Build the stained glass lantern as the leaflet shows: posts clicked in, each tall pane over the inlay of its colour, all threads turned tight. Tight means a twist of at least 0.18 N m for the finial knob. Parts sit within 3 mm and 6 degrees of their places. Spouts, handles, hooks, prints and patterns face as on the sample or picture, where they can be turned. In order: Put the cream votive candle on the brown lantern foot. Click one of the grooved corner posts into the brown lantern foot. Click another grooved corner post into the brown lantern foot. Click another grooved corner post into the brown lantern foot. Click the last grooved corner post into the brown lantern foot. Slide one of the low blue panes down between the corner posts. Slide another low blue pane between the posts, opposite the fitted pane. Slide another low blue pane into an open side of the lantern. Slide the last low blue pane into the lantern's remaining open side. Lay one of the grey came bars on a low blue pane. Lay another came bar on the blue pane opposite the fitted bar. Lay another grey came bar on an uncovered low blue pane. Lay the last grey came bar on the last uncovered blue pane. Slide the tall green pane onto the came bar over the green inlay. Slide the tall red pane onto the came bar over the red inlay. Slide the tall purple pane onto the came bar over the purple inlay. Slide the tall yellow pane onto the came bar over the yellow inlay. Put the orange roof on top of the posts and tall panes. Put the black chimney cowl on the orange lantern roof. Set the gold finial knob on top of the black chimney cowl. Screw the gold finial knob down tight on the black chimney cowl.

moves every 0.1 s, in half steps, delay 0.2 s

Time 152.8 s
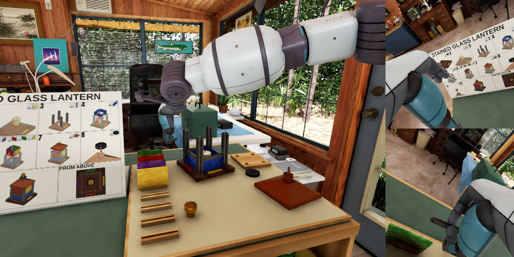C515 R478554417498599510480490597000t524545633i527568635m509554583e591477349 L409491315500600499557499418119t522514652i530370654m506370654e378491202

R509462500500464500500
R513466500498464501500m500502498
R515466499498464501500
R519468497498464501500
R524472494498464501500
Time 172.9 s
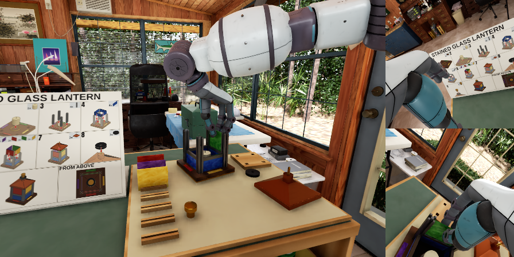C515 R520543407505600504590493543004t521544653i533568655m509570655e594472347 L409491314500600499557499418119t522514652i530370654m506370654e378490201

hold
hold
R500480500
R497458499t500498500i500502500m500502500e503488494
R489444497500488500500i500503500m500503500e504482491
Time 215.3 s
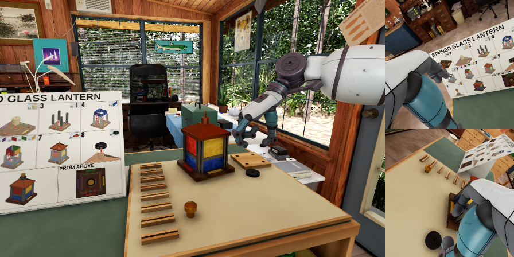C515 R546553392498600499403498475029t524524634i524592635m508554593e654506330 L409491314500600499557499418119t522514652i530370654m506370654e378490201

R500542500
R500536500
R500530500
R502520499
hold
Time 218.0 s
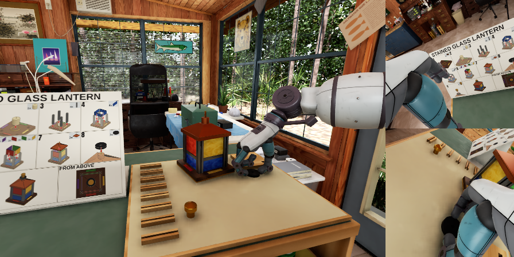C515 R546575392498600499403498475020t524529633i525585634m508554591e654510330 L409491314500600499557499418119t522514652i530370654m506370654e378490201

Rm500500496
Rm500500496
Rm500500496
R500500500
R500484500m500500496
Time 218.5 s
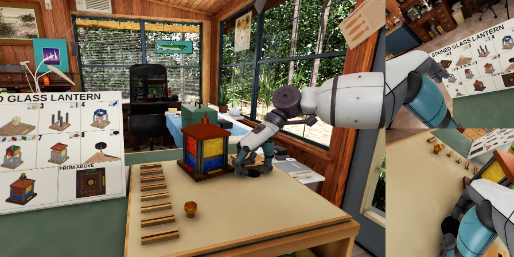C515 R546575392498600499403498475019t524530633i525585635m508554585e654510330 L409491314500600499557499418119t522514652i530370654m506370654e378490201

R500462500498502501500
R500436500500508500500e508496494
R498418501500516500500m500502498e512496489
R497406499500522500500
R496402500500526500500
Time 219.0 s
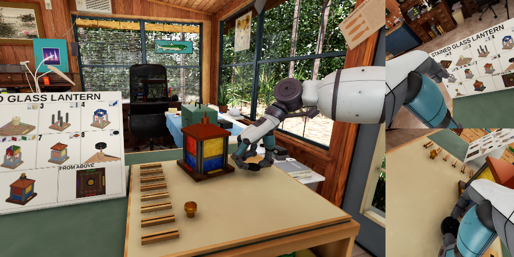C515 R546567392498600499403497477019t525530634i525585635m508554580e655509330 L409491315500600499557499418119t522514652i530370654m506370654e378490201

R492400502500528500500
R490402503500526500500
R488402504500526500500
R484402504500526500500
R476404506500526500500e482470509
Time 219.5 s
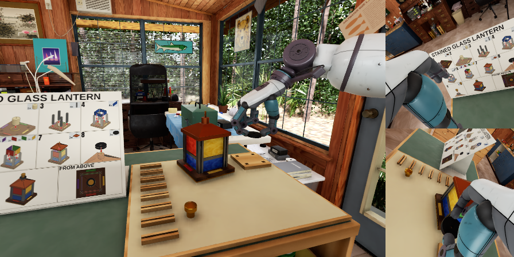C515 R545541393497600499400497501020t525530634i525585635m508556579e657505327 L409491314500600499557499418119t522514652i530370654m506370654e378490202

R468408508500526500500e475466513
R450426513500526500500e463458519
R431444518502528499500e452454525
R417482523502528499500
R413518523500526500500
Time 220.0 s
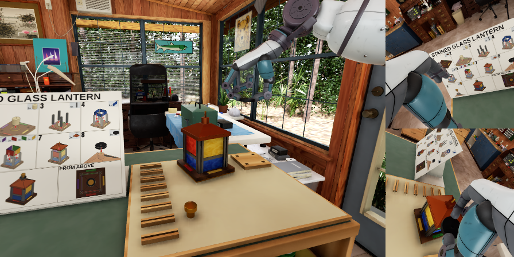C515 R537516395497600499403497526020t525530634i525585635m508556579e652495330 L409491314500600499557499418119t522514652i530370654m506370654e378490202

R415536522500524500500
R420538519503524501500
R439540514503518501500
R463538508503510501500
R484524504
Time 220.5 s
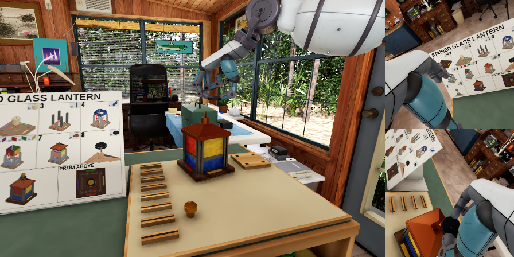C515 R515518401498600499413499549020t525530634i525585635m508556579e637485337 L409491315500600499557499418119t522514652i530370654m506370654e378490201

R498508501501502502500
hold
hold
R500504500498500501500
R501508502496500500500
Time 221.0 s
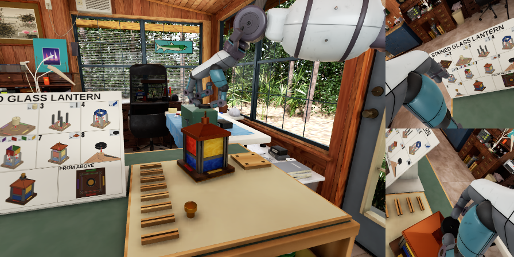C515 R510523402498600500415498553020t525530634i525585635m508556579e634485339 L409491315500600499557499418119t522514652i530370654m506370654e378490201

R501510502
R500510500
R499510498
R500508500t500519492
R500508500
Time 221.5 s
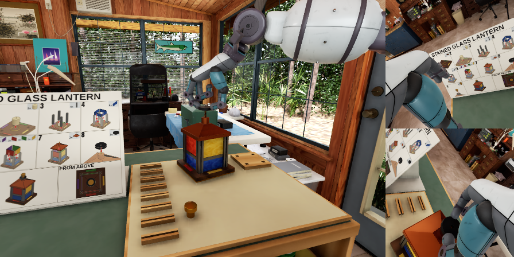C515 R510525402498600498415499553020t525530634i525585635m508556579e634485339 L409491315500600499557499418119t522514652i530370654m506370654e378490201

R500508500
hold
hold
hold
R500508500
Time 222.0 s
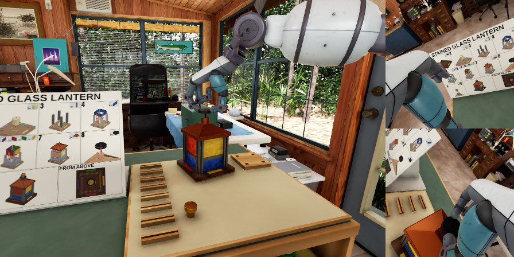C515 R510527402498600498415499553020t524530634i525585635m508556579e634486339 L409491314500600499557499418119t522514652i530370654m506370654e378490201

R500516500
R500520500
R500516500t501514495i502486495
R500510500t501505499i501495499
Rt500499500i500501500
hold
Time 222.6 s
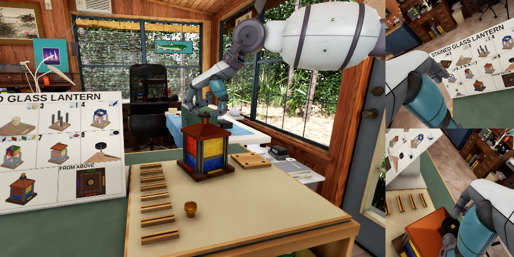C515 R510531402498600498415499553020t524530634i525585635m508556579e634487339 L409491315500600499557499418119t522514652i530370654m506370654e378490201

Rt500499500i500501500
Rt500499500i500501500
Rt500496500i500503500
Rt500494500i499505499
hold
Rt500499500i499502500m500499506
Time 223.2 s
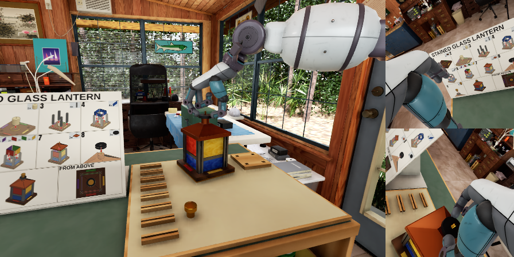C515 R510531402498600498415499553025t524527634i525588635m508556579e634487339 L409491314500600499557499418119t522514652i530370654m506370654e378490201

Rm500500507
Rt501502499m500500507
Rm500500507
Rm500499506
Rm500499506
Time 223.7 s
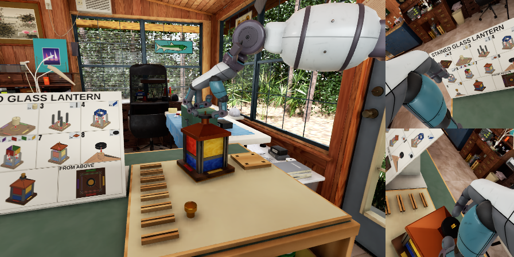C515 R510531402498600498415499553028t524525633i525591635m508555586e634487339 L409491314500600499557499418119t522514652i530370654m506370654e378490201

R500498500
R500488500
R500474500
R500462500e496494500
R500456500
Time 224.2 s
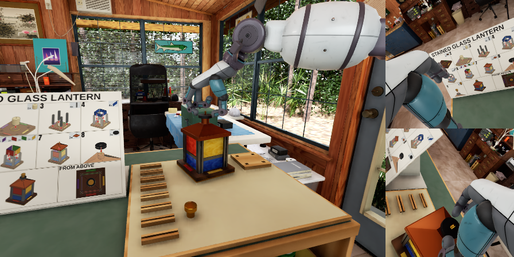C515 R510529402498600498415499553027t524525633i525591635m508554593e634487339 L409491315500600499557499418119t522514652i530370654m506370654e378490201

R501462502
R500472500
R500486500
hold
hold
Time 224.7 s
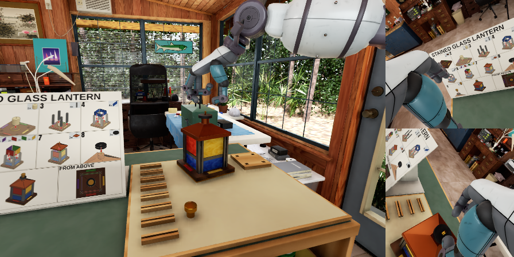C515 R510520402498600498415499553027t524525633i525591635m508554593e633484339 L409491314500600499557499418119t522514652i530370654m506370654e378490201

hold
Rt500500501i500501502m500500501
Rt500494510i500509512m499501514
Rt501480519i502524519m498518542
Rt499468517i506532515m499545556
Rt500468509i508526506m501571545
Rt497480501i507511501m502553521
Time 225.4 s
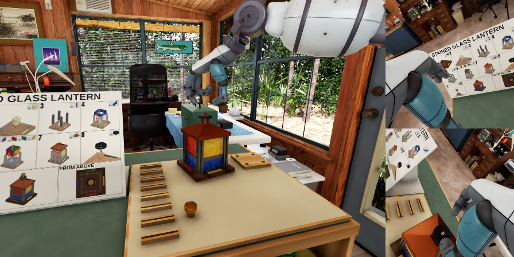C515 R510520402498600498415499553040t525518643i524602648m508555610e633484339 L409491314500600499557499418119t522514652i530370654m506370654e378490201

Ri504505499m502532503
Rt498498499m501514499
hold
Rt499499500
hold
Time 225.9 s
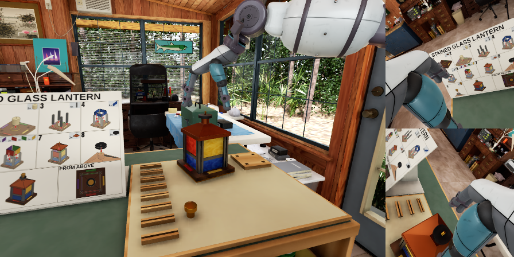C515 R510520402498600498415499553118t522487652i533626655m509626654e633484339 L409491314500600499557499418119t522514652i530370654m506370654e378490201

Rt499507501i501502499m500498500
R499504494t500511501i501498499m500494500
R497508486t500513501i501496499m500491500
R496512479t500512500i500493499m500489500
R496514475t500511500i500491499m500489500
R496518471t500511500i500490500m500489500
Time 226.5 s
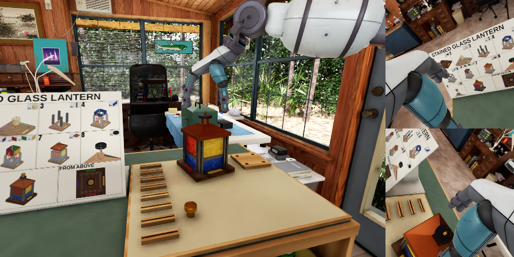C515 R509521401498600498415499553106t522496653i534621655m509625654e633484339 L409491314500600499557499418119t522514652i530370654m506370654e378490201

R495520464t500511500i500490500m500489500
R493522461500502500500t500512500i500490500m500489500
R492522459t500512500i500489500m500489500
R493522461t500510500i500489500m500489500
R493522461499502498500t500509500i500489500m500488500
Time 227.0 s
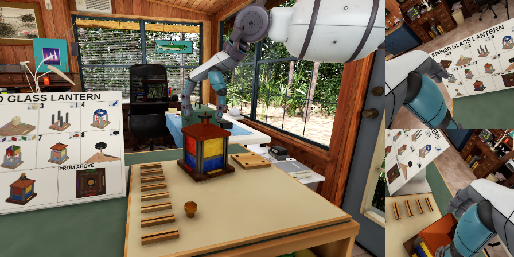C515 R508526392498600499416499554073t521513653i533607655m509608654e636485337 L409491314500600499557499418119t522514652i530370654m506370654e378490201

R493522461t500507500i500489500m500488500
R492522459t500498500i500499500m501500500e504508500
R492524459t500504500i500497500m500499500e507514501
R493524461500502500500t500499500i500498500m500498500e504508500
R493524461t500503500i500495500
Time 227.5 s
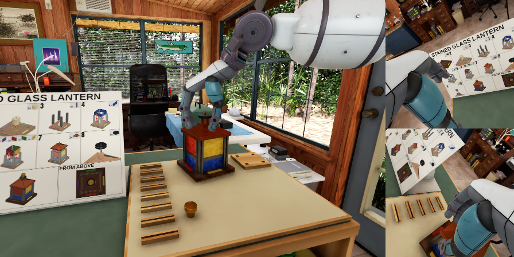C515 R506532381499600499416500555045t521526653i534591655m509592654e638486337 L409491314500600499557499418119t522514652i530370654m506370654e378490201

R492524459t500502500i500497500m500496500
R492522459t500505500m500499500
R492522459500502500500t500499500
R493524461t500501500i500499500m500499500
R493524461t500499500i501500500
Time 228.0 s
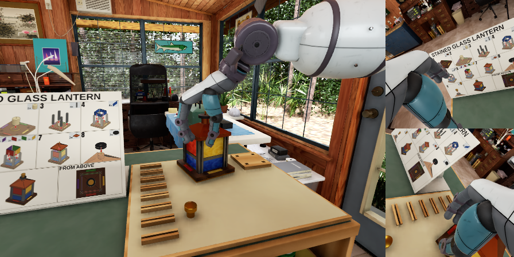C515 R504538370499600499417499556041t522528653i533588655m509589654e639488336 L409491314500600499557499418119t522514652i530370654m506370654e378490201

R492522459499502498500i500501500
R492522459i500501500
R492522459
R493524461
R493524461500502500500
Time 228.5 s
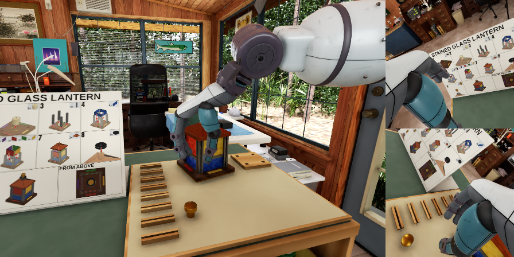C515 R501544359499600499418500557040t521528653i534589655m509588654e638487337 L409491314500600499557499418119t522514652i530370654m506370654e378490201

R494522463
R493522465e492506506
R493522470
R495520478
R497518481
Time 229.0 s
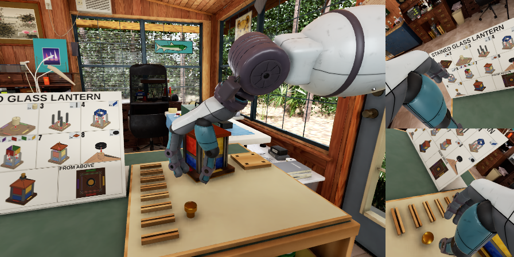C515 R499551349499600499419500558040t521528653i534589655m509588654e636487338 L409491314500600499557499418119t522514652i530370654m506370654e378490201

R498518488500502500500
R498516492
R500510496
hold
hold
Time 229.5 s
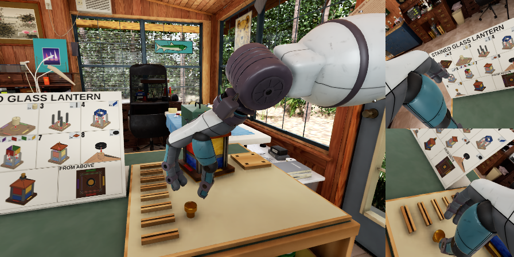C515 R499555345500600499419500559040t521528653i534589655m509588654e635488339 L409491314500600499557499418119t522514652i530370654m506370654e378490201

hold
R499514503
R499530503t500502500i500498500m500499500
R501540502t500505500i500495500m500496500
R502542499i500495500
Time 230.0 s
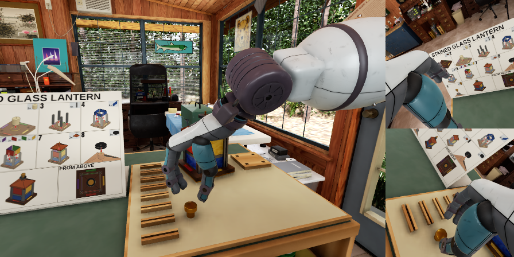C515 R499558344500600499419500559040t521528653i534589655m509588654e635488339 L409491314500600499557499418119t522514652i530370654m506370654e378490201

R500536500t500504500i500495500m500496500
R500524500t500504500i500495500m500496500
R500512500t500504500i500495500m500496500
Rt500504500i500495500m500496500
Rt500504500i500495500m500496500
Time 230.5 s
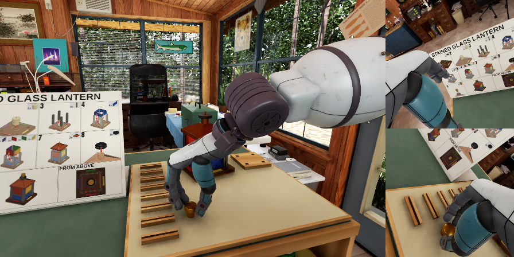C515 R499567344500600499419500559027t522534653i534581655m509583654e634491340 L409491314500600499557499418119t522514652i530370654m506370654e378490201

Rt500499500i500495500m500496500
Ri500499500m500496501
Rm500496501
R500498500m500495500
R500480500500498500500t500504499i500497499m500499499e505498497
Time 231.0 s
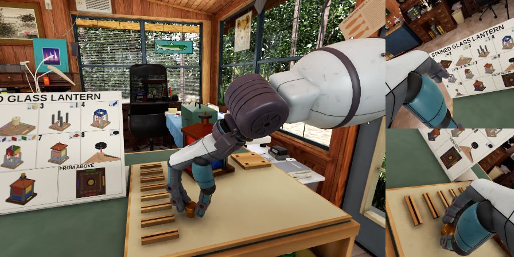C515 R499567344500600499419500559022t521534653i534576655m509577655e633491341 L409491314500600499557499418119t522514652i530370654m506370654e378490201

R501458502500494500500t500509498i499495499m500498498e510494493
R502432512500484500500t500511498i499494499e516490487
R505414522500474500500t501509498i499495499m500497499
R508412537500468500500t501507499i500496499m500496499
R508416550500466500500t499495502i501501501m500501501
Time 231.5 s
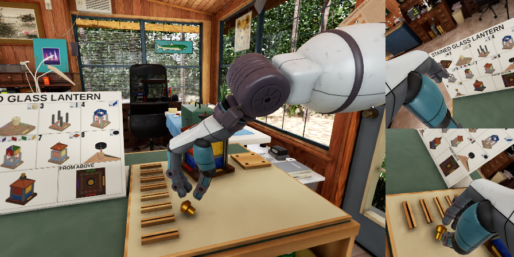C515 R499556346500600500414500552010t522542652i533572654m509574653e636490339 L409491314500600499557499418119t522514652i530370654m506370654e378490201

R510424562497466499500t499497502i501499501m500499501e507500496
R512432570497466499500t499499502i500498501m500498502
R514440578500466500500t500504500i500495500
R514446583500466500500t500505500i500495500m500495500
R515450585500466500500t500506500i500496500m500494500
